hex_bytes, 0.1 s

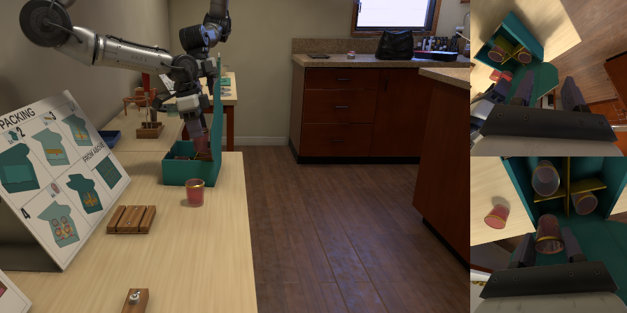R -101 303 1025, 23 97 -2, 9 0 100, 47. L -92 236 1226, 21 96 -18, 76 -5 64, 49. Base. Camera 1256, 0 35 94, 100 -1 0

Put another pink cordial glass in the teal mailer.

80580F8218008008008D680080080080080080079E800800800
